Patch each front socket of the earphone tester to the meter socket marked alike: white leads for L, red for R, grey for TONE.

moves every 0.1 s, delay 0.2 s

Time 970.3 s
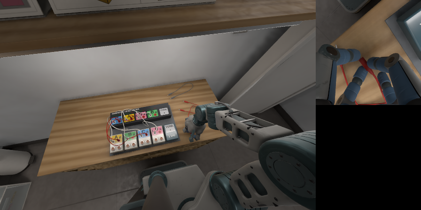C559 R551662299500600500468500595049t500468658i510500657m500536664r485500659e561544250 E578560

Ri483500490
hold
hold
Rt500513501i496500497m500490495
Ri495500497m500487494
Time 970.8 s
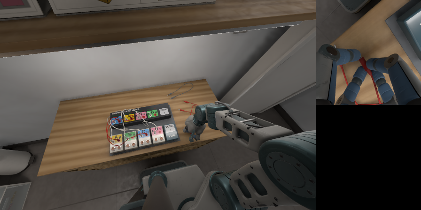C559 R551662299500600500468500595033t500468658i508500656m500519660r483500660e561544250 E578560

Rt500515500i494500496m500486493
Rt500511498i490500494m500492495
Rt500515496i487500492m500494496
Rt500519494i485500491
hold
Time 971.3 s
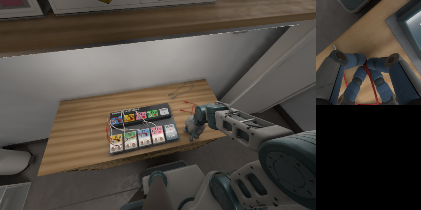C559 R551662299500600500468500595013t500481659i509500656m500513657r484500660e561544250 E578560

Rt500500499i496500499m500499501
Rt500499497i494500499m500497501
Rt500497496i492500497m500496500
Rt500500495i489500495m500494499
Rt500501497i487500492m500492496
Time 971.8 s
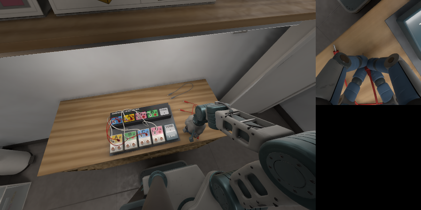C559 R551662300500600500468500595011t500485658i509500656m500516659r484500660e561544250 E578560

Rt500502501i485500491m500491495
Rt500498503i501500500m500496498r505500497
Rt500499503i502500501m500497499r505500498
Rt500502502
Rt500504501
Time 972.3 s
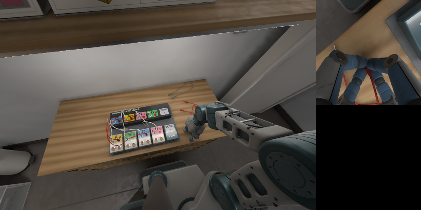C559 R551662300500600500468500595011t500485656i508500657m500515659r483500660e561544250 E578560

Rt500501500
Rt500510494i484500491m500479489r522500489
R500501500t500522486i467500477m500463475r539500474
Rt500531477i456500461m500452458r550500457
Rt500529479m500453459r549500458
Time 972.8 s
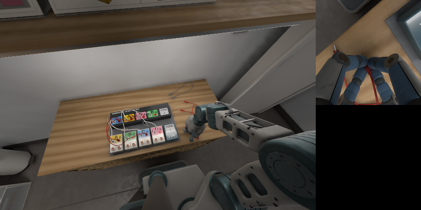C559 R551662299500600500468500595010t500486658i510500657m500515659r484500660e561544250 E578560

hold
R500500501
R500498501
R500494500
R500489500t500523485i462500468m500457465r547500463
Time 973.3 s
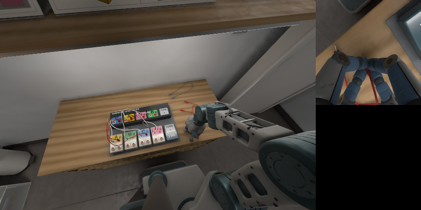C559 R551661299500600500468500595005t500489655i507500656m500512658r485500660e561544250 E578560

R500485500t500519488i467500474m500462471r542500469
R500484500t500517490i469500477m500464474r540500472
R500484500i469500476
R500484500
R500487500
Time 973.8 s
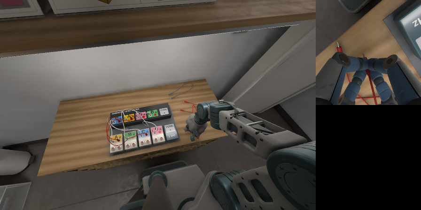C559 R551656300500600501468500595003t500490654i507500657m500512658r484500660e562543246 E578560

R500493500
R500498500
hold
hold
R496490501501499501500
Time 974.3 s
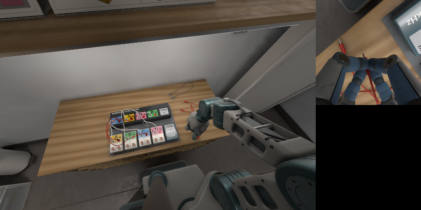C559 R551650300500600500468500595003t500490655i507500657m500512658r484500660e563542242 E578560

R491479503503498501500
R486468505506497501500
R482463507509497502500
R474464510511496503500t500519488i467500474m500462472r542500469
R465470512512495503500t500522485i463500469m500459467r545500464
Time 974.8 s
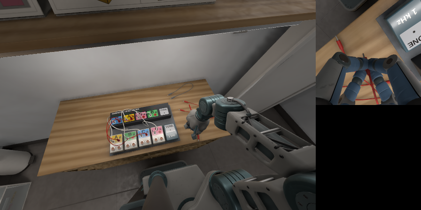C559 R548643301499600505466495594003t500490655i507500657m500512658r484500660e563542237 E578560

R458482515513494502500t500521486i464500470m500459468r545500465
R455492517515495502500t500518489i469500476m500464474r540500471
R453498518515495503500t500519488i467500474m500462472r542500469
R452499518515495503500
R452500518515495502500t500522485i463500469m500459467r545500464
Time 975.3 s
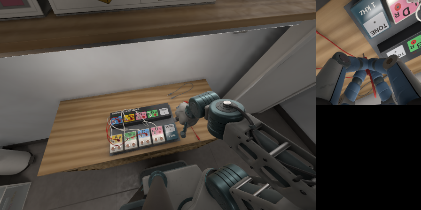C559 R529630308494596527458473587003t500490655i507500657m500512658r484500660e563542230 E578560

R453501517514495501500t500524483i460500464m500456462r548500459
R454506517512496501500t500526482i459500462m500454460r550500457
R457512516510497501500
R470521512507498500500t500525482
R484528506
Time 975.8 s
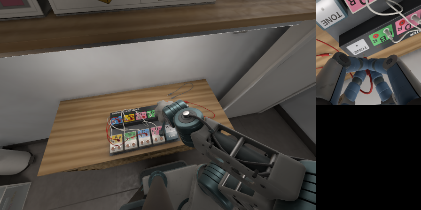C559 R504630319487586549453451573003t500491654i507500656m500512658r484500660e554542238 E578560

R495527502
R500520501
R501511500t500523484i461500466m500457464r548500461
Rt500518488i467500474m500463472r542500469
Rt500517489i469500476m500465474r540500471
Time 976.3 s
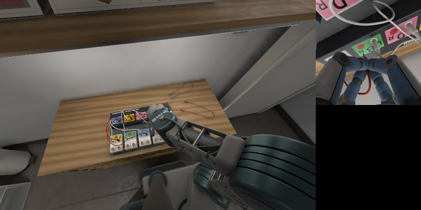C559 R495642322487583554451447570003t500490654i507500656m500512658r484500660e542542246 E578560

hold
hold
R500501500499500500500
R500503501498500499500
R500504502498500498500
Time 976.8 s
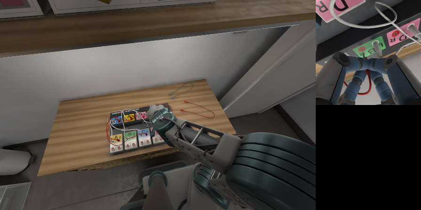C559 R495643322486583554451447570003t500490655i507500657m500512658r484500660e541542247 E578560

R499505501
R500505500
R500505500
R500505500
R500505499
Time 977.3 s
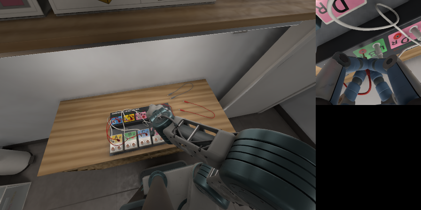C559 R495645323488585552450450571003t500490655i507500657m500512658r484500660e540543249 E578560

R500507499t500519489i467500474m500462472r542500469
R500509500t500521486i463500469m500459467r546500464
R500510500t500524483i460500464m500456463r549500459
R500507501t500525482i459500462m500454460r550500456
R500508501
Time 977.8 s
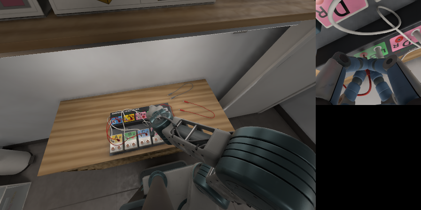C559 R495647322488585552450449571003t500490655i507500657m500512658r484500660e538543250 E578560

R500510501
R500511501
R501512501r550500457
R500512502
R500509501i460500463
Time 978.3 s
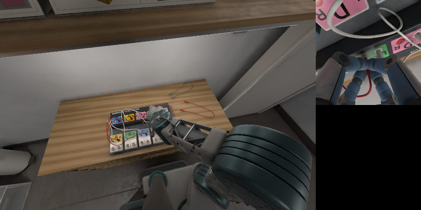C559 R495649323488584553451449570003t500490654i506500656m500512658r484500660e537544251 E578560

R500508501
R500505501
R500503501
R501501501
hold
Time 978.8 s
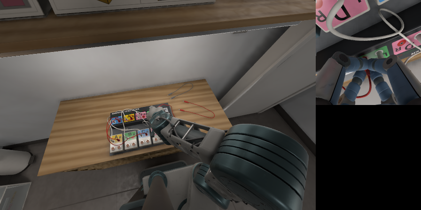C559 R495649323488584552451449571003t500490654i507500656m500512658r484500660e537544251 E578560

hold
Rt500524483i461500465m500456462r548500459
Rt500512493i479500486m500476485r527500485
R500500500t500499500i501500500m500501500r499500500
Rt500498500i502500500m500503500r498500500
Rt500496500i504500500m500504500r496500499
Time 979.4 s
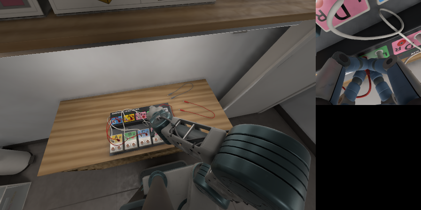C559 R495649322488585552450450571003t500490654i507500657m500512658r484500660e537544251 E578560

Rt500488501i515500500m500511499r490500498
Rt500484502i517500500m500511498r491500497
Rt500490503i512500501m500507499r496500498
Rt500498502i508500501r501500499
R499499500i506500502m500499500
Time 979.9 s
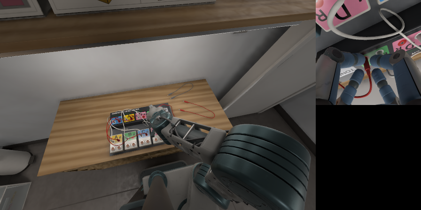C559 R496649322488585552451450571028t500476656i519500656m500524658r474500658e537544251 E578560

R499498500t500501501i506500502
R499490500i506500502
R498479500i506500502
R498464501i505500502
R502456499499500500500i502500501
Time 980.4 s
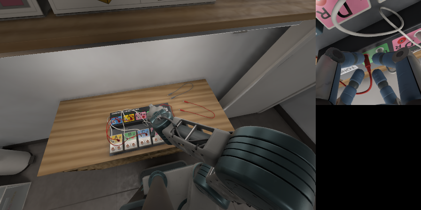C559 R496646322488585552450450571028t500477658i523500657m500524657r476500658e538543250 E578560

R520463492497500499500i498500500
R538477485494499498500i497500499
R550490481491499497500
R554496479489499497500
R556499479487498496500i499500500
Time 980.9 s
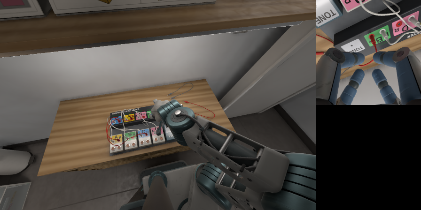C559 R506630318489588547449455573027t500477658i525500658m500523657r476500658e552542239 E578560

R556501478486498496500
R556503479485498496500
R555507479485498496500
R553514479485498496500
R550522480486498496500
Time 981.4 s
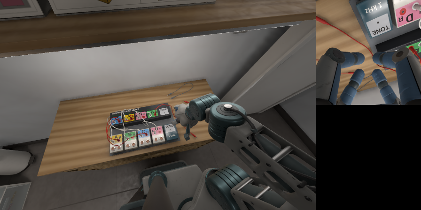C559 R534630306494597525444476579027t500477658i524500658m500523657r476500658e564542228 E578560

R545530483487498496500
R539535486489498497500
R527536489492499498500
R516533493495500499500
R507527497498500499500
